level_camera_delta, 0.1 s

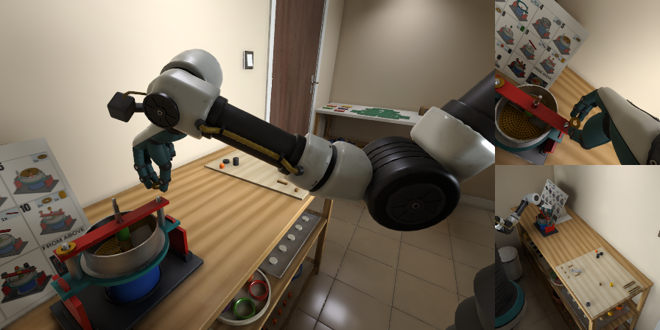R -172 225 405, -1 100 0, -82 0 57, 16, tips 15 32 124, 24 62 125, 6 63 124, -10 43 56, -22 42 51. Base. Camera 425, 1 41 91, 100 -2 0

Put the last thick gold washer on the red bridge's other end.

R496508497499498501485t502511497i499492497m500497499r500500500l501499501 B500500500
